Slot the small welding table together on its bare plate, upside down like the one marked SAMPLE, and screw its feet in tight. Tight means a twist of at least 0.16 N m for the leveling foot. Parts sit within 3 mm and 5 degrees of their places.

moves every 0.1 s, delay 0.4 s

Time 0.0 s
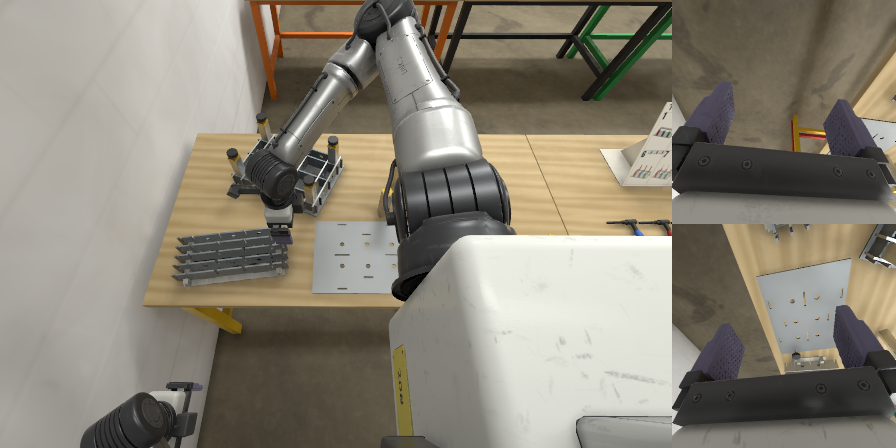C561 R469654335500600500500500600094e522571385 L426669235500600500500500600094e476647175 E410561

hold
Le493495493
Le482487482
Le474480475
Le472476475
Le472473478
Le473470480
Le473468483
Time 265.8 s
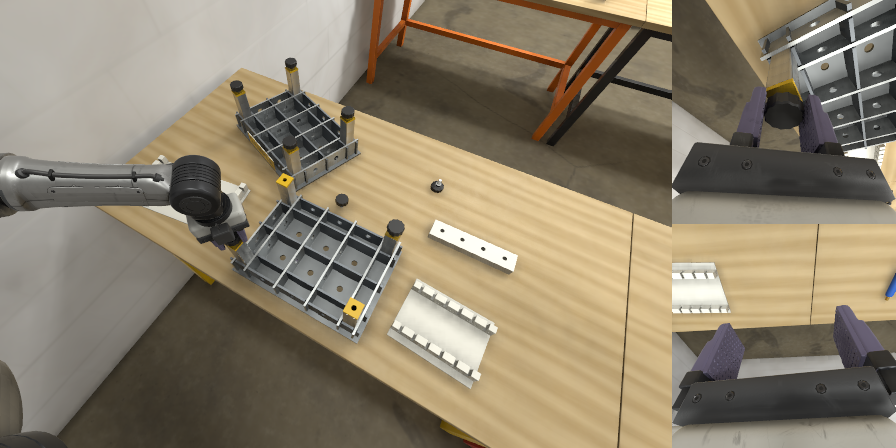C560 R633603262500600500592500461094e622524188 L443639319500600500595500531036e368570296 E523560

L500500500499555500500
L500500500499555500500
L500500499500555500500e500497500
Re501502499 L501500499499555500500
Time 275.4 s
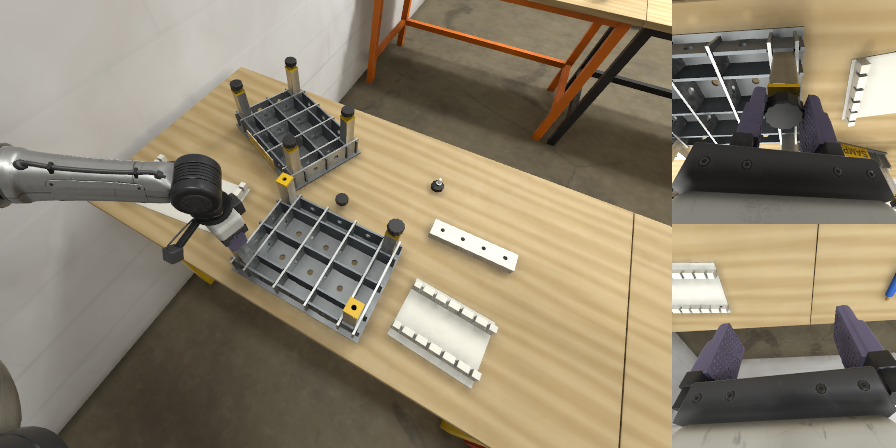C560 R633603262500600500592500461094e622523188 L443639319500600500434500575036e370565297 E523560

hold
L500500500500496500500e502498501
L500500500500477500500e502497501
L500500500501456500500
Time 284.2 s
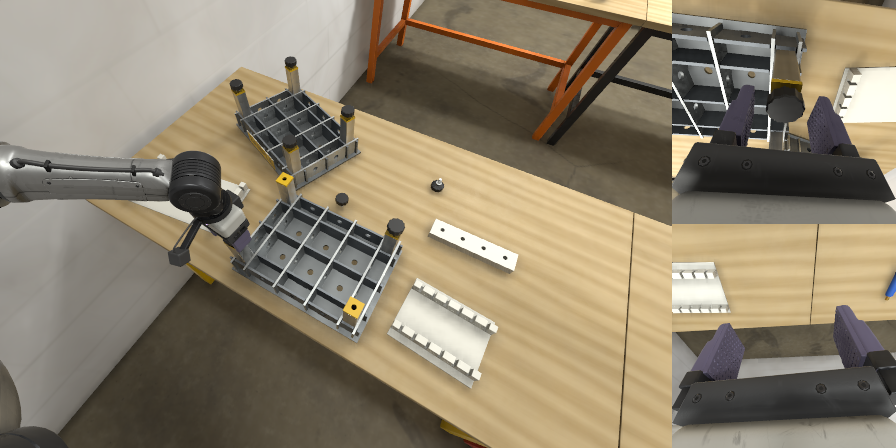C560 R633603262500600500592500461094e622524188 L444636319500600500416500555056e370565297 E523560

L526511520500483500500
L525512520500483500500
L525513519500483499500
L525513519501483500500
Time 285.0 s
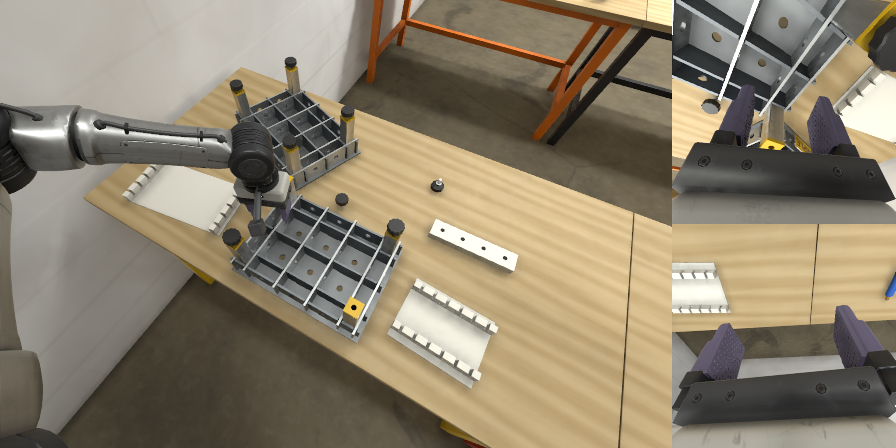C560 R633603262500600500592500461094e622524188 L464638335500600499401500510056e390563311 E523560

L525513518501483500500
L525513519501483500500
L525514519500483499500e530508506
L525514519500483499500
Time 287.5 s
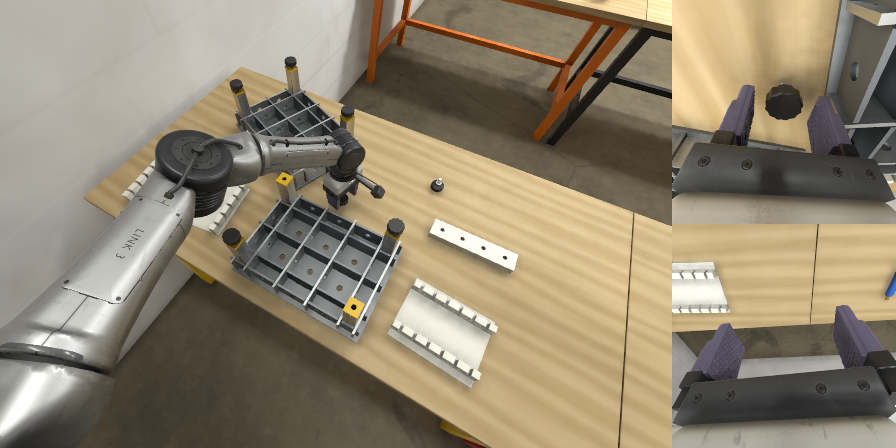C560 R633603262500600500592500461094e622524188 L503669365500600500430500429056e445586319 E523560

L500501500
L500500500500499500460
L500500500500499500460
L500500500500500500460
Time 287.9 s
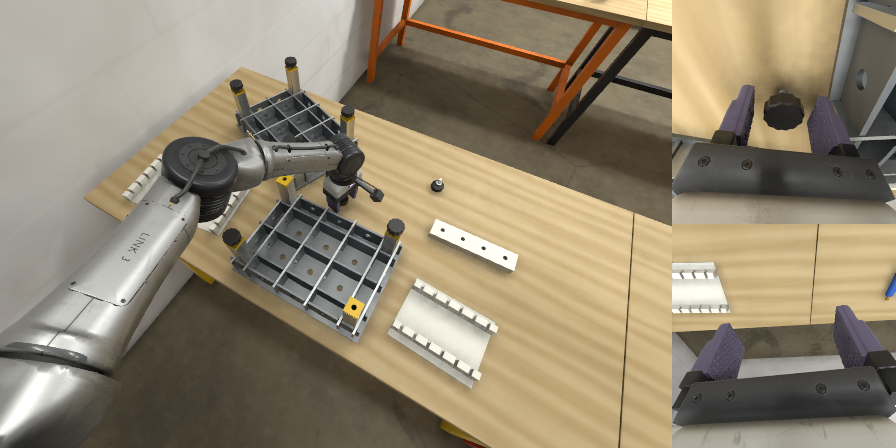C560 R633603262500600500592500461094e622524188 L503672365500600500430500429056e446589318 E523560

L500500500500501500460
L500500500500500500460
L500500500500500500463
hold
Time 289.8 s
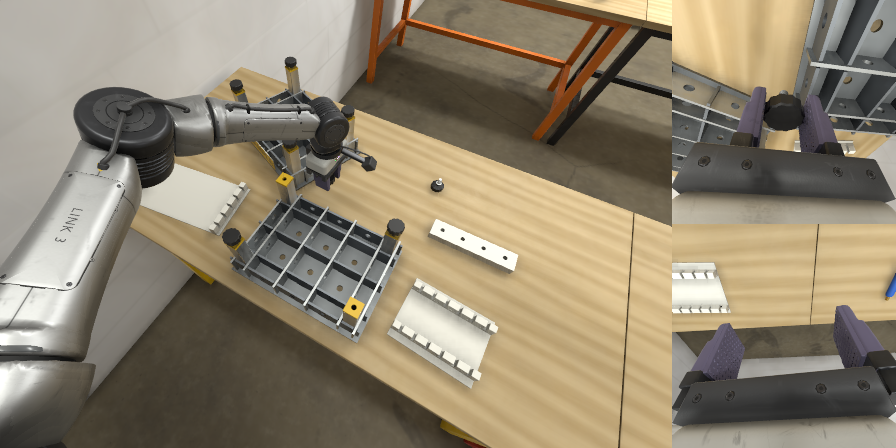C560 R633603262500600500592500461094e622524188 L492646364500600500449500414036e428571321 E523560

L473482497500483500500
L473485497500484501500
L478488498499486501500e481489493
L484491499499489500500
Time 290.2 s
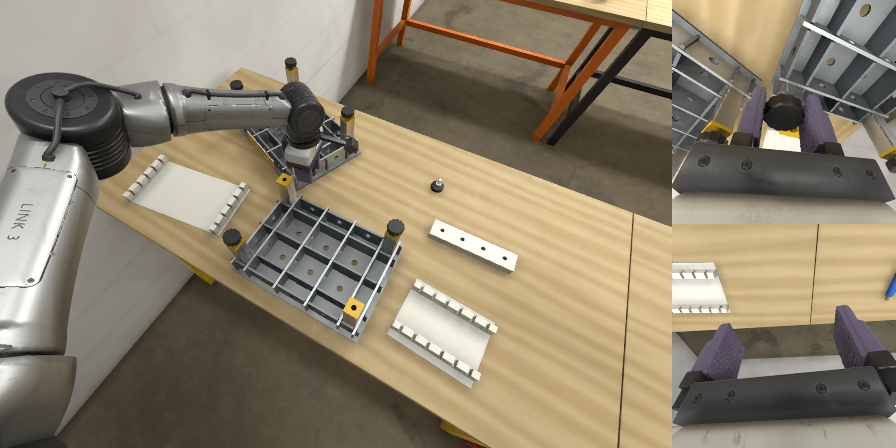C560 R633603262500600500592500461094e623524188 L480637362500600500472500404036e416565320 E523560

L491495499500494500500
hold
hold
hold
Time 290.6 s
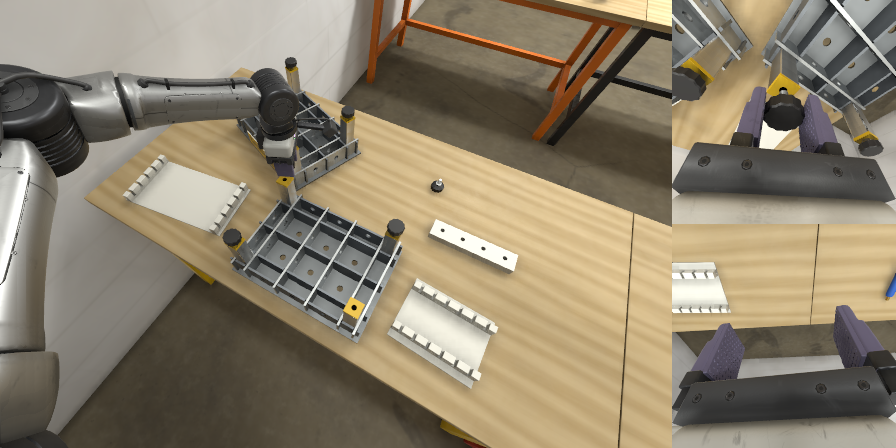C560 R633603262500600500592500461094e623524188 L469630361500600500496500400036e405560317 E523560

hold
L500508501
L500516501
L500517500
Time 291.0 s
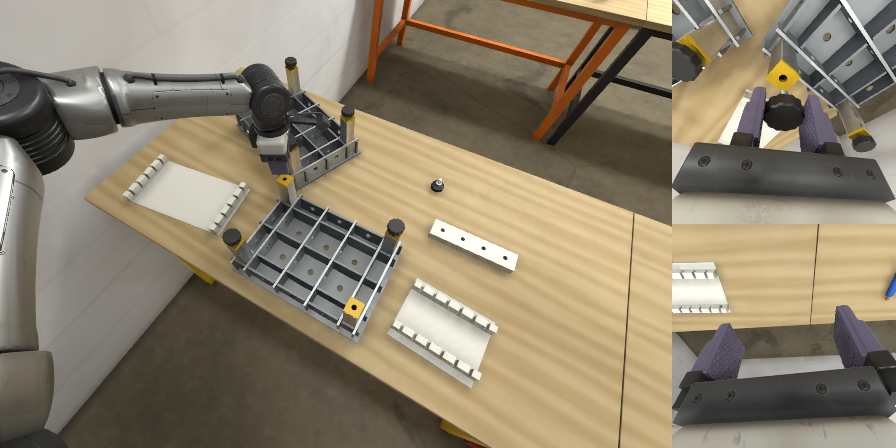C560 R633603262500600500592500461094e622524188 L467629361500600500501500400036e403559316 E523560

L500513500
L500509500
L500507500
L500506500
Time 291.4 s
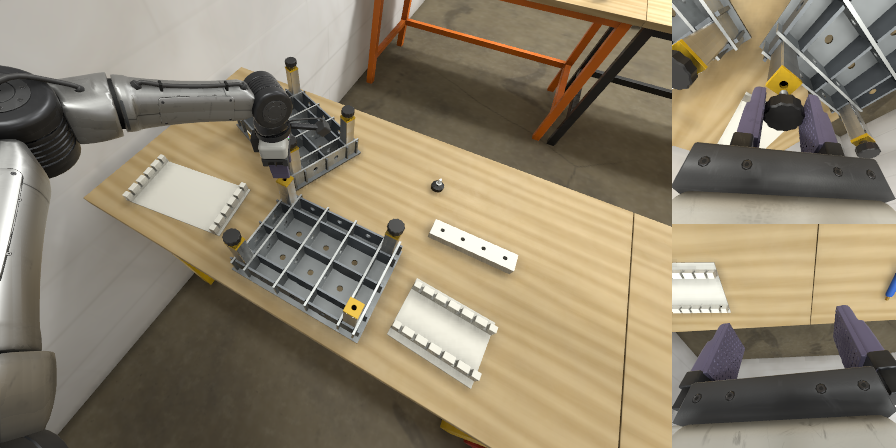C560 R633603262500600500592500461094e622524188 L467633361500600500501500400036e404561316 E523560

L500506500
L500505500
L500504500
L500503500
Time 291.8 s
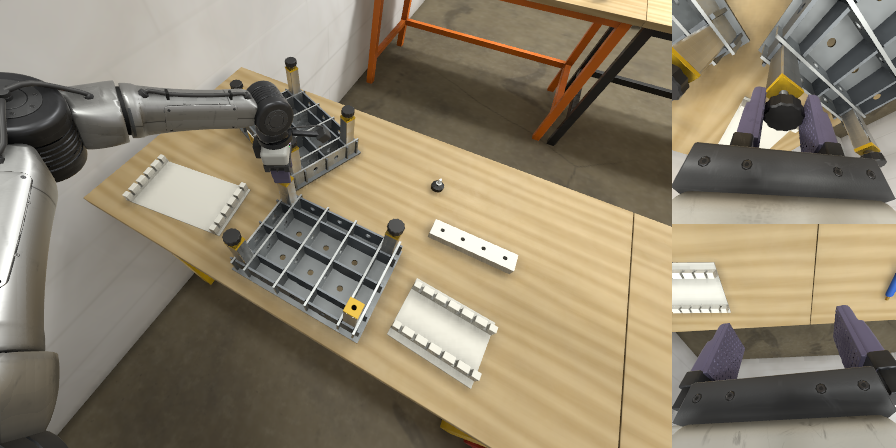C560 R633603262500600500592500461094e622524188 L467637361500600500501500400036e404563317 E523560

hold
L500501500
hold
L500501500500504500500
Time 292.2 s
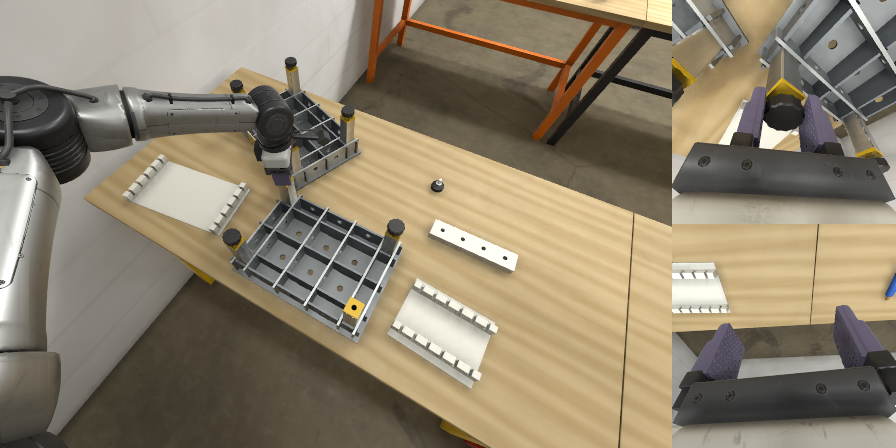C560 R633603262500600500592500461094e622524188 L467639361500600500501500400036e405564317 E523560

L500501500500522500500e500500500
L500501500500542500500
L500501500500552500500e500501500
L500501500500554500500
L500501499500555500500
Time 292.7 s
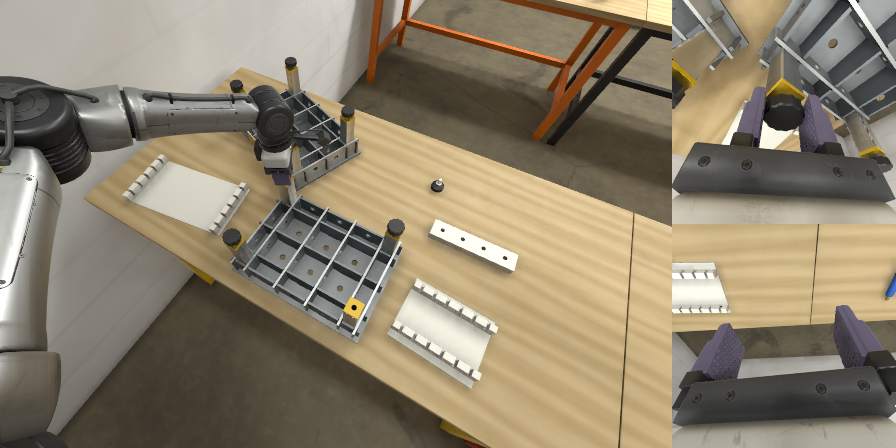C560 R633603262500600500592500461094e622524188 L467639361500600500495500400036e405565317 E523560

L500501499500554500500e499503500
L500501500500554500500
L500501500500554500500e500500500
L500501500500554500500
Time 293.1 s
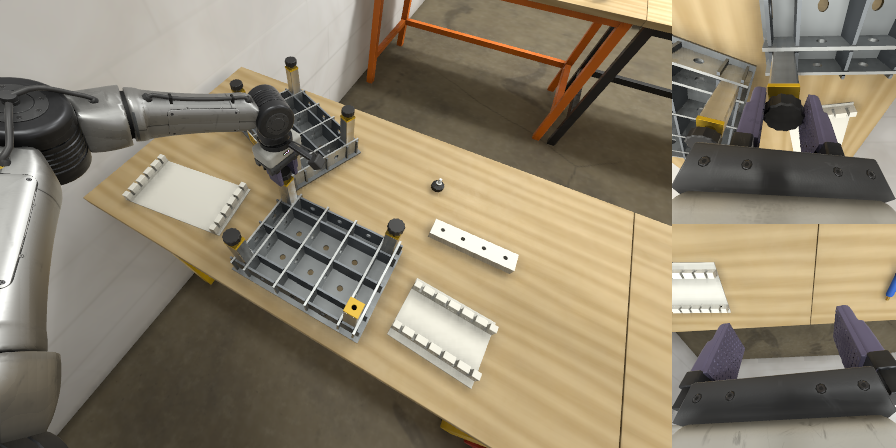C560 R633603262500600500592500461094e622524188 L467639361499600500427499431036e404565317 E523560

L500501500500554500500
L500501500500554500500e498502499
L500501500499551500514
L500501500499532500510
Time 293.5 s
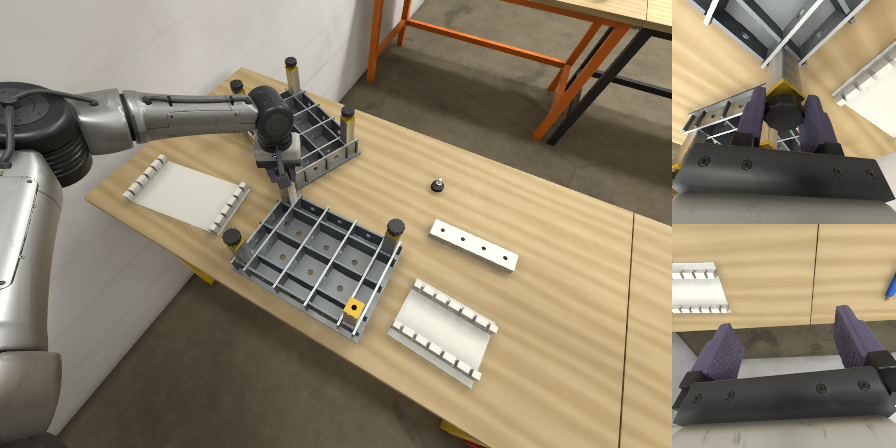C560 R633603262500600500592500461094e622524188 L467639361500600500400500505036e404566317 E523560

hold
L500501499500502500500
hold
hold
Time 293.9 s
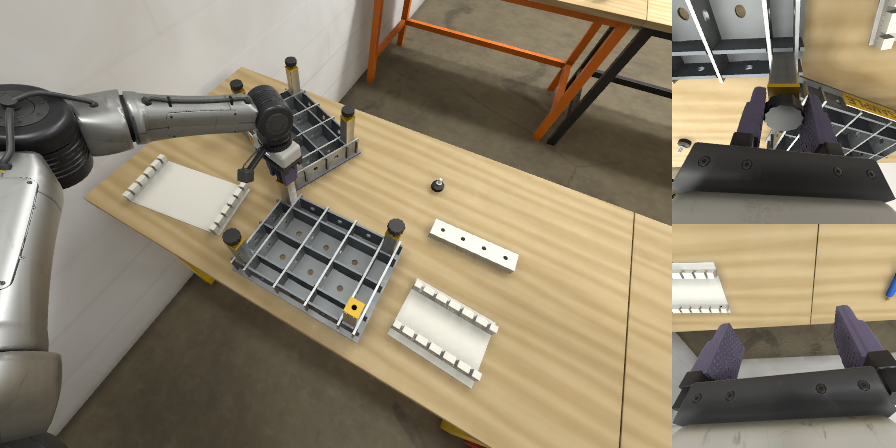C560 R633603262500600500592500461094e622524188 L467639361500600500430500572036e404567317 E523560

L500500500500496500500
L500500500500477500500e501496500
L500500500500456500500
L500499500500446500500
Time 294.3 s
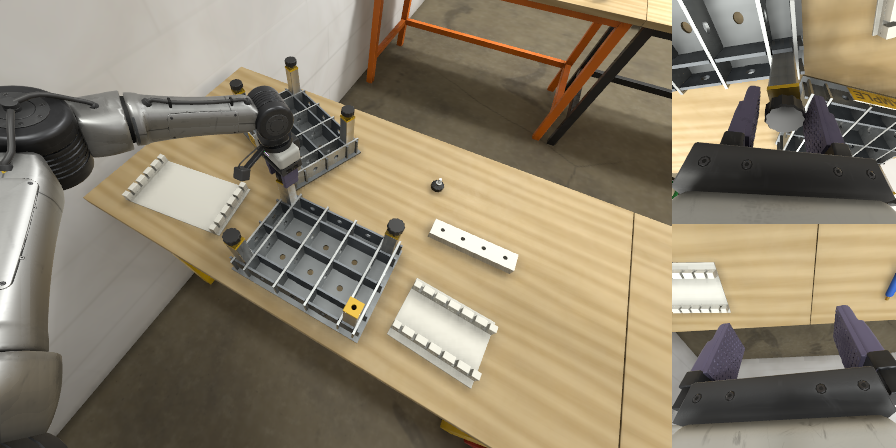C560 R633603262500600500592500461094e622524188 L467639361500600500433500575046e403567317 E523560

L500500500500445500500e502498501
L500500500500445500500
L501500501501445500500
L500501500501445500500e501496500
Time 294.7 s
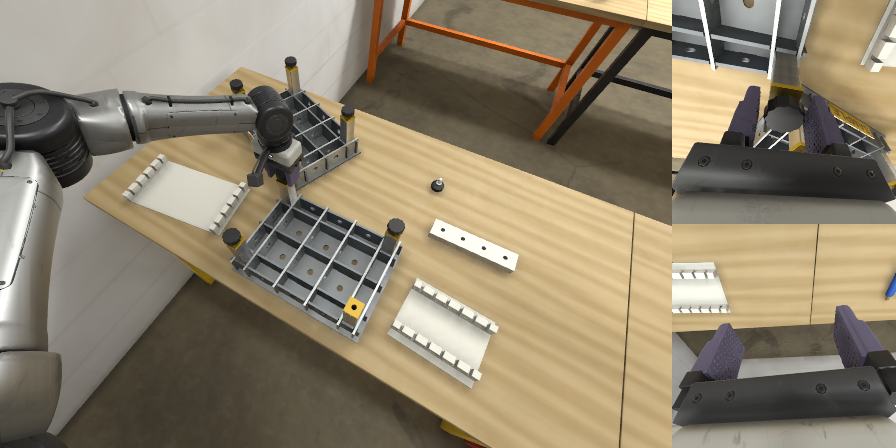C560 R633603262500600500592500461094e622523188 L467639361500600500408500540046e404566317 E523560

L500500500500445500500
L500499500500445500500
L500500500500445500500e501497500
L500500500500445500500
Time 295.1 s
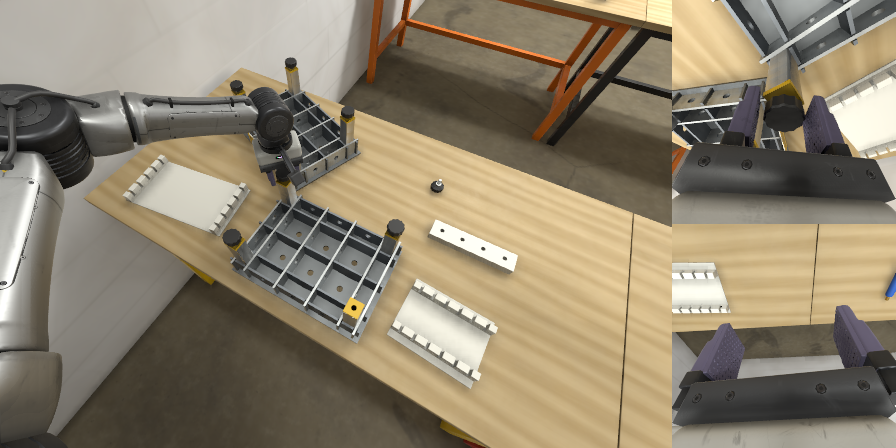C560 R633603262500600500592500461094e622524188 L467640361500600500409500460046e404567317 E523560

L500499500500445500500
L500500500500445500500e501496500
L500501500500445500500
L500500501500444500500
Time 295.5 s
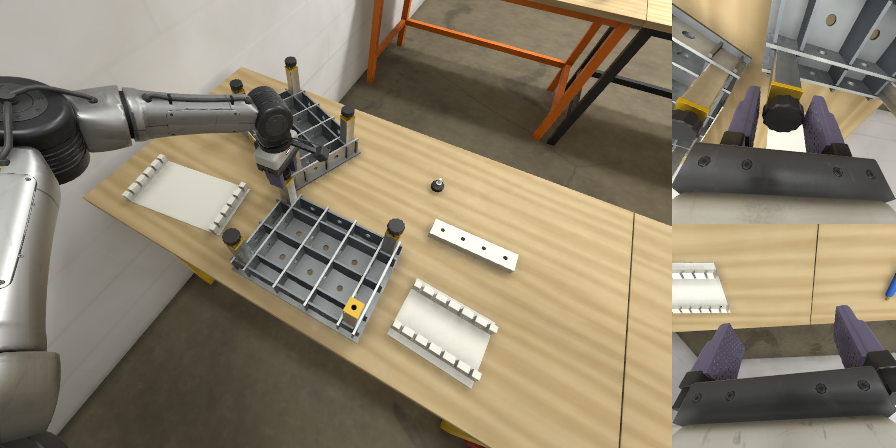C560 R633602262500600500592500461094e622523188 L467639361500600500467500405046e404564317 E523560

L500500500500445500500e501497500
L500500500500445500500
L500500500500445500500e501497500
L499500500500445500500
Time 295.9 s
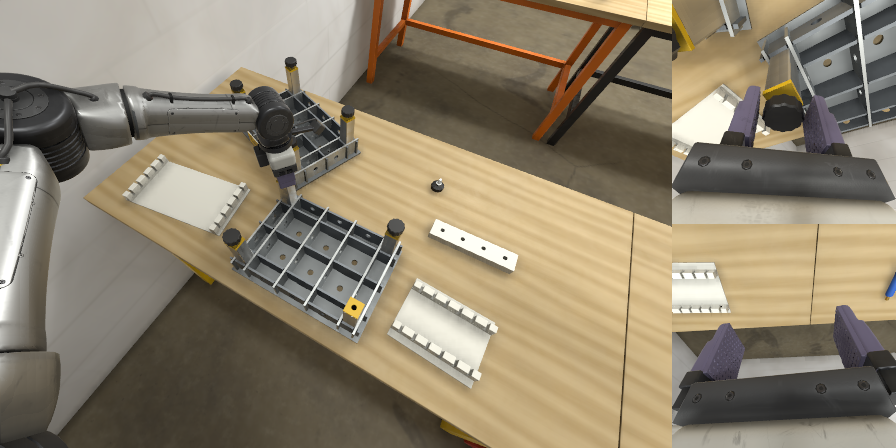C560 R633603262500600500592500461094e622524188 L467639361500600500538500407046e405564317 E523560

L500499500500445500500e502494500
L500500500500445500500
L501500501501445500500
L500500500500445500500e502496500
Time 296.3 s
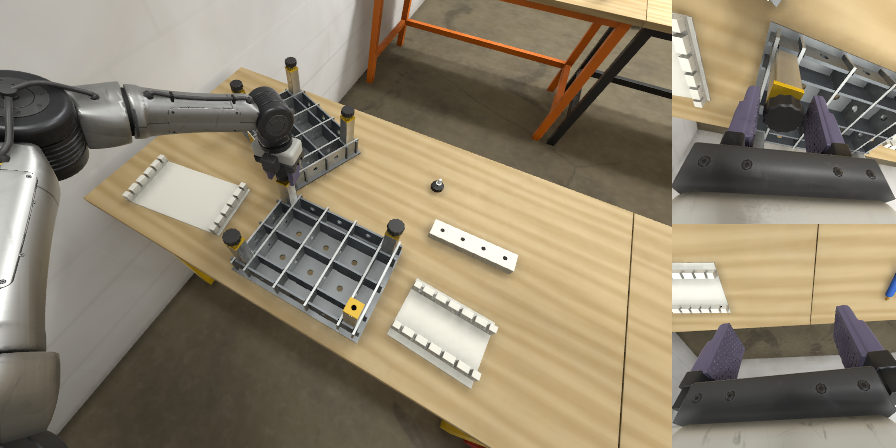C560 R633603262500600500592500461094e622524188 L467640361500600500597500475046e405563317 E523560

L500500499500445500500
L500500500500444500500
L500500500500445500500e502495500
L500500500500445500500
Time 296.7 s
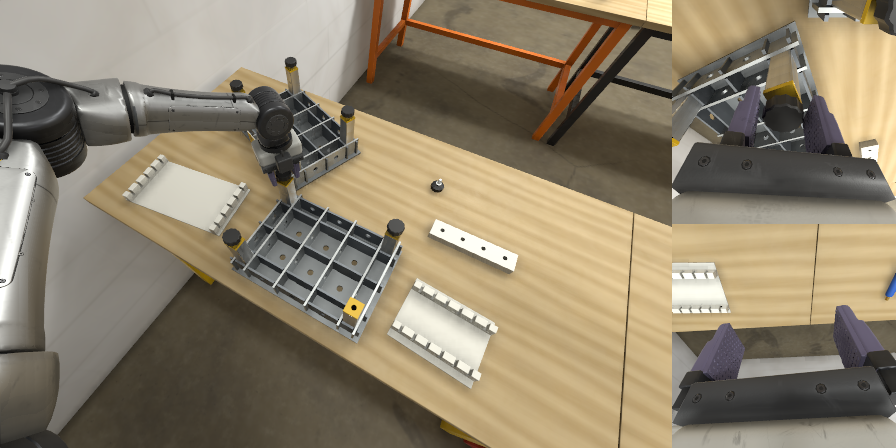C560 R633603262500600500592500461094e622524188 L467640361500600500585500553046e406561317 E523560

L500500501501449500500
L500500500500468500500e502496500
L500500500500488500500
L500499500
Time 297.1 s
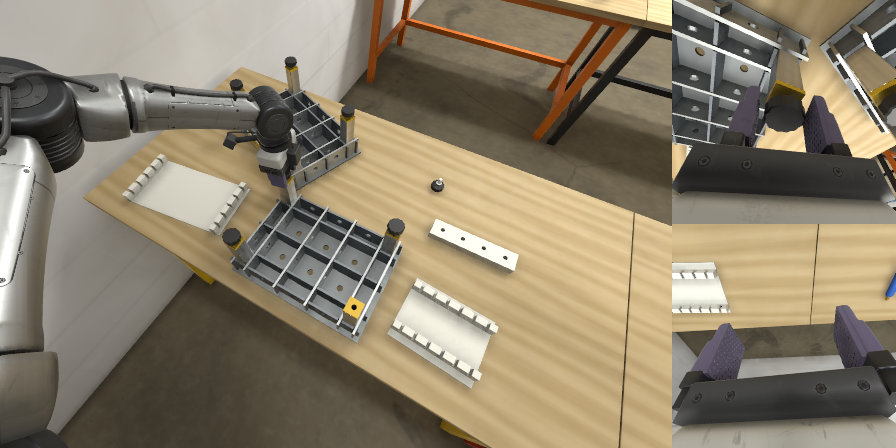C560 R633603262500600500592500461094e622524188 L467639361500600500518500598046e407559317 E523560

L500500500500500500460
L500500500500500500460
L500500500500500500460
hold
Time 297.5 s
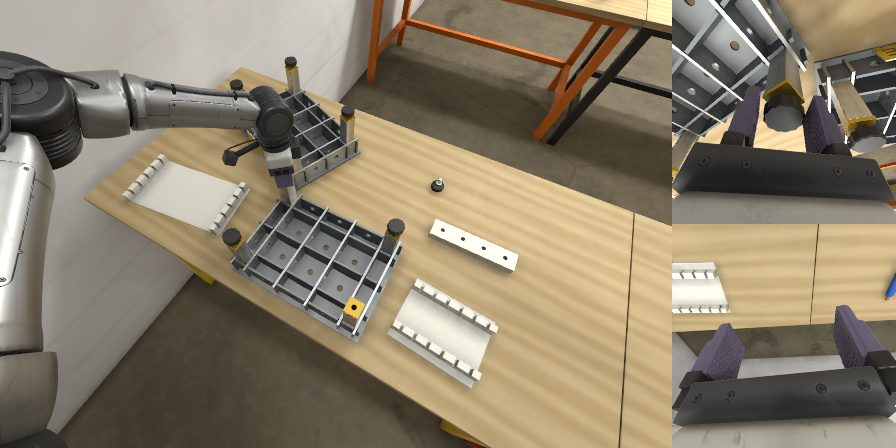C560 R633603262500600500592500461094e622524188 L467639361500600500479500598046e408558317 E523560

hold
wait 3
L500500500500500500460
L500500500500500500490
L500500500500501500490
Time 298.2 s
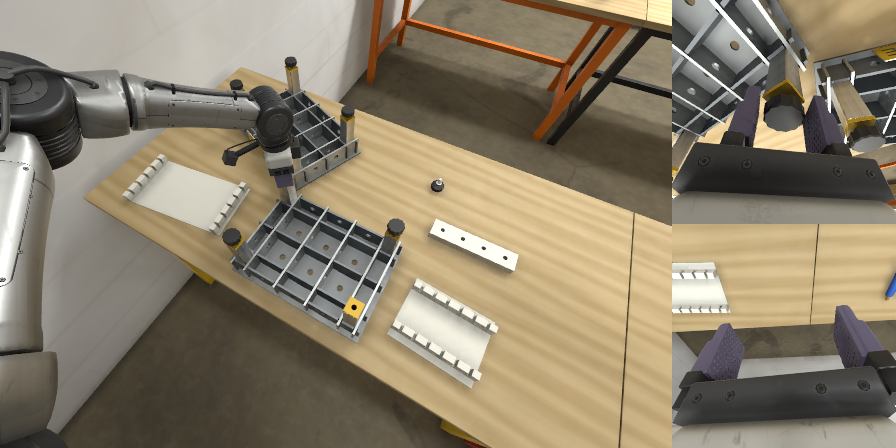C560 R633603262500600500592500461094e622524188 L467639361500600500479500598046e408558317 E523560

L500500500500501500490
L500500500500500500500
hold
hold
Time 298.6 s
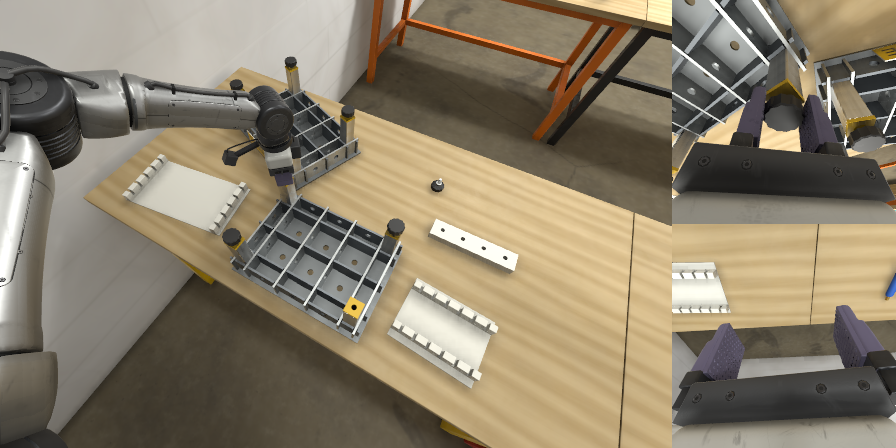C560 R633603262500600500592500461094e622524188 L467639361500600500479500598037e408558317 E523560

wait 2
L500500500500523500500
L500500500500545500500
L500500500500554500500e498504500
L500500500500555500500
L500500500500555500500e499502500
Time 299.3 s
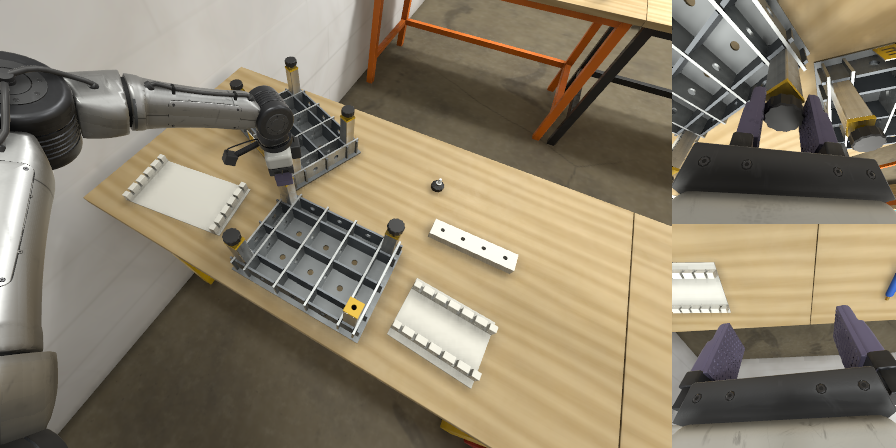C560 R633603262500600500592500461094e622524188 L467639361500600500483500599037e408558317 E523560

L500500500500555500500
L500500500500555500500
L500500500500555500500e498505500
L500500500500555500500
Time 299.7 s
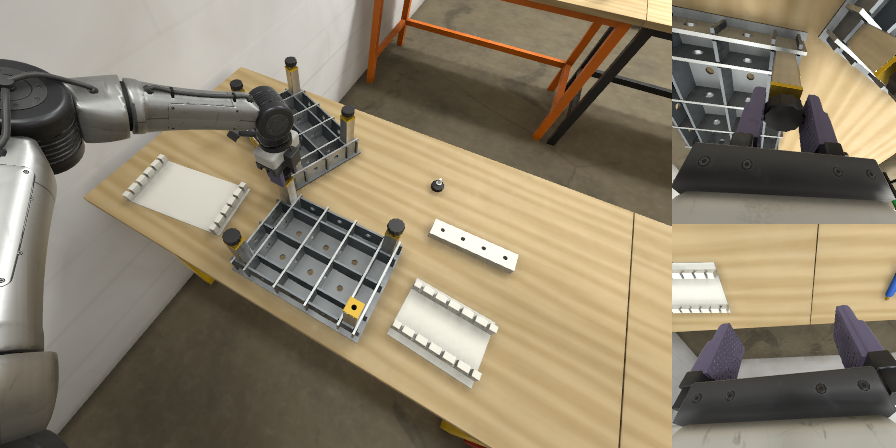C560 R633603262500600500592500461094e622524188 L467639361500600500559500581036e407560317 E523560

L500500500500555500500e501502501
L500500500500555500500
L500500500500555501500
L500500500500555501500e499504500
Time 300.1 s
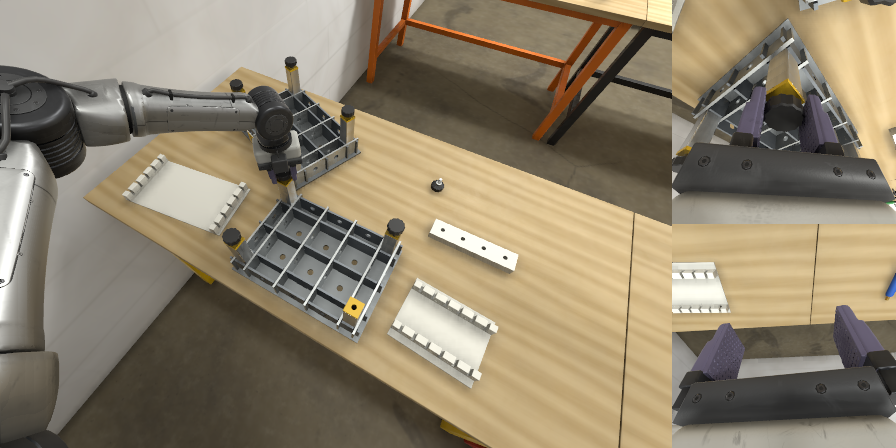C560 R633603262500600500592500461094e622524188 L467639361500600500597500522036e406562317 E523560

L500500500500555500500
L500500500499554500500e500501500
L500500500500555500500
L500500500500555500500
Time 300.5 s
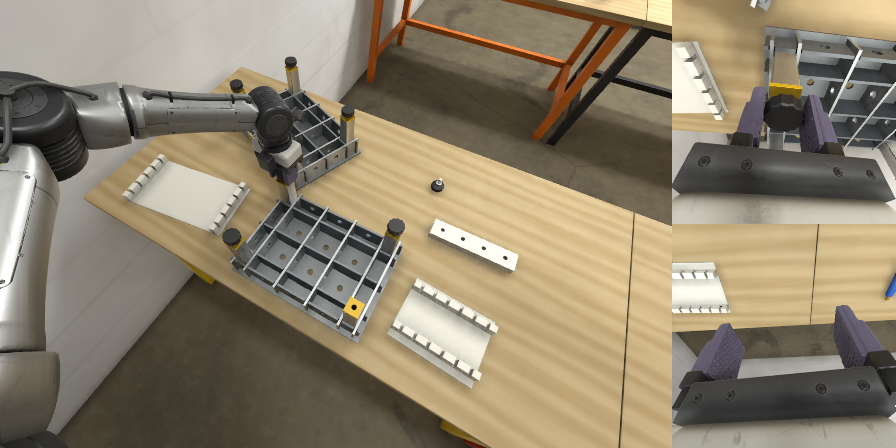C560 R633603262500600500592500461094e622524188 L467639361500600500577500436036e405563317 E523560

L500500500500555500500e500501500
L500500500500555500500
L500500500500555500500
L500500500500555500500e499503500
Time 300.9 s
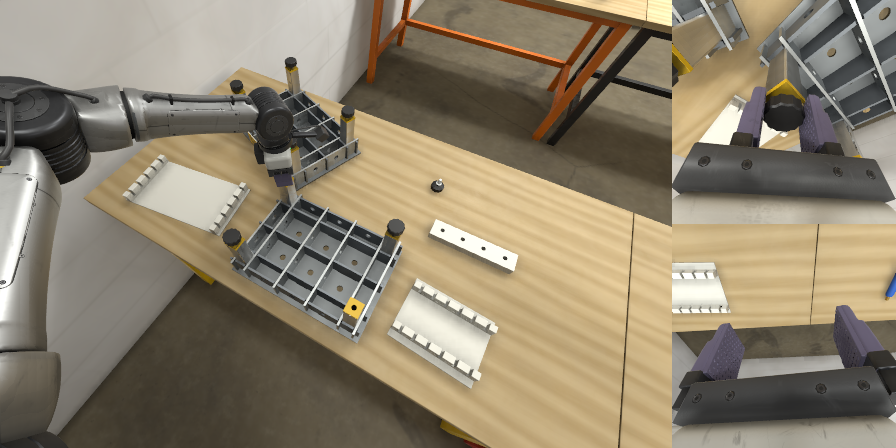C560 R633603262500600500592500461094e622524188 L467640361500600500505500400036e405565317 E523560

L500500500500555500500
L500500500500555500500e500500500
L500500500500555500500
L500500500500555500500
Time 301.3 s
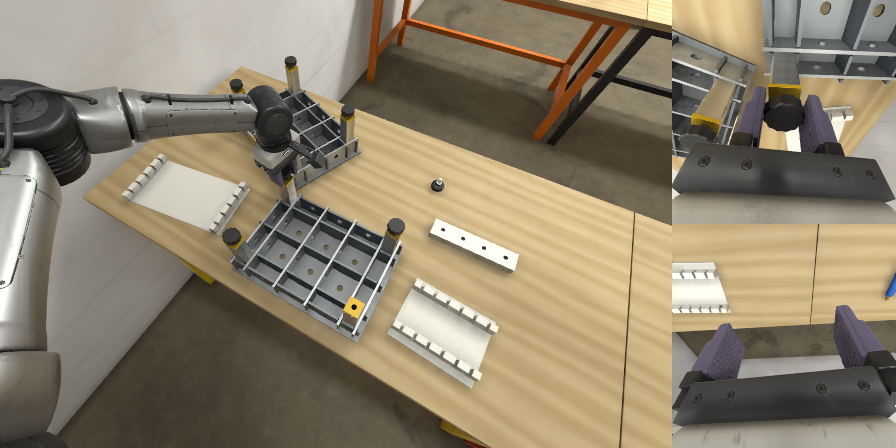C560 R633602262500600500592500461094e622523188 L467639361500600500431500428036e404565317 E523560

L500500500500555500500e500501500
L500500500500555500500
L500500500500551500515
L500500500500532500509
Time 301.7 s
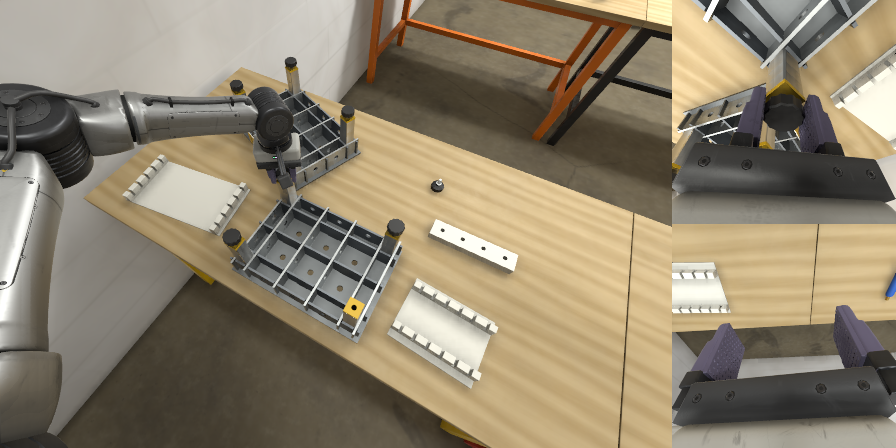C560 R633603262500600500592500461094e622524188 L467640361500600500400500501036e404567317 E523560

L500500500500512500500
hold
hold
hold
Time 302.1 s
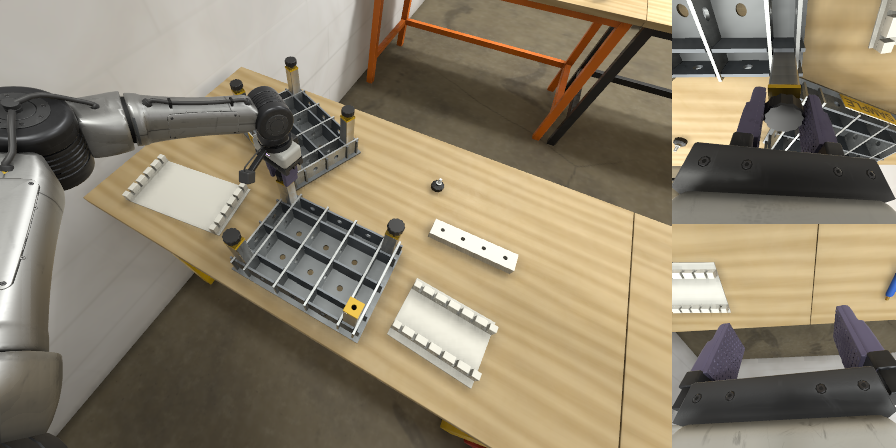C560 R633603262500600500592500461094e622524188 L467640361500600500428500569036e403567317 E523560

L500500500500496500500e501496500
L500500500500477500500e502497501
L500500500500457500500
L500501500500447500500e501497500
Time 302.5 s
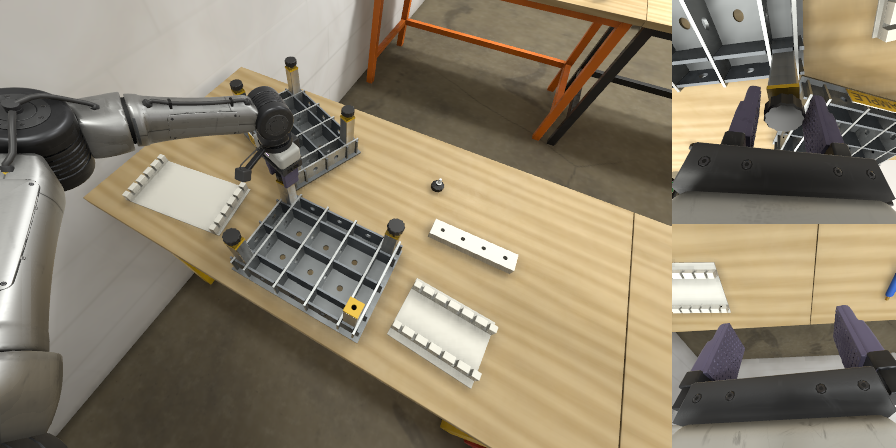C560 R633603262500600500592500461094e622524188 L467640361500600500431500573045e403568317 E523560

L500501500500445500500
L500499500500445500500
L500499500500445500500e501496500
L500500500500445500500
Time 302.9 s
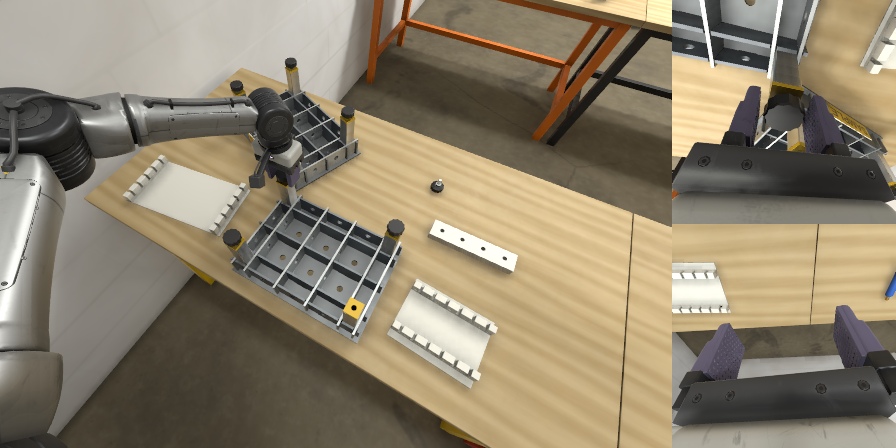C560 R633603262500600500592500461094e622524188 L467640361500600500407500537045e404568317 E523560

L501500500500445500500
L500500500500445501500e501498500
L500500500500445501500
L500500500500445500500e501496500
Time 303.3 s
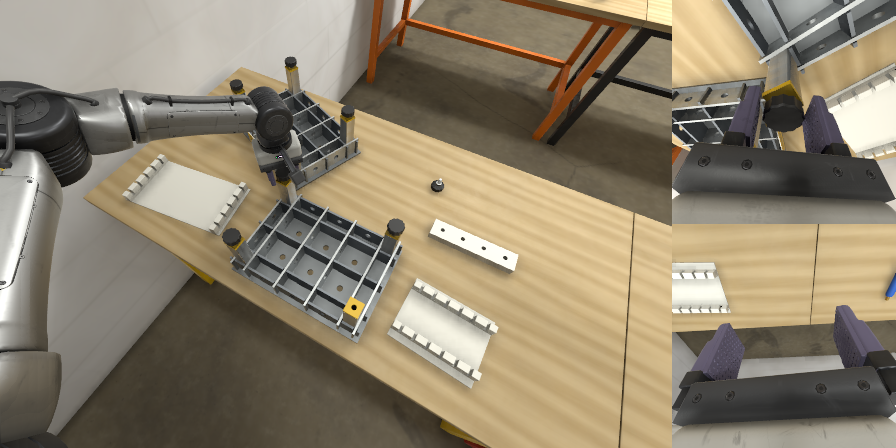C560 R633602262500600500592500461094e622523188 L467639361500600500410500457045e404566317 E523560

L499501500500445500500
L500500500500444500500
L500499500500444500500e501495500
L500499500501445500500
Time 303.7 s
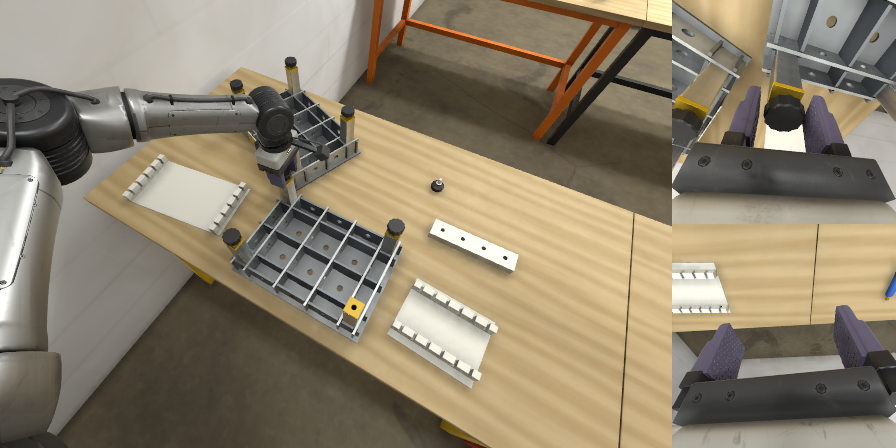C560 R633603262500600500592500461094e622523188 L467640361500600500469500405045e405565317 E523560

L500500501501445500500
L500501500500445500500e503498501
L500500499500445500500
L500499500500445500500
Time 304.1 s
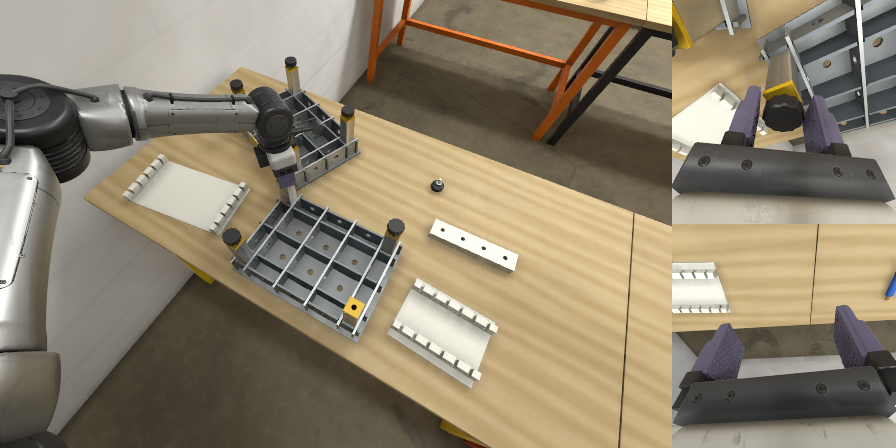C560 R633603262500600500592500461094e622524188 L467640361500600500550500413045e405564317 E523560

L500500500500445500500e502495500
L500500500500445500500
L500499500500445500500
L500500500500445500500e502495500
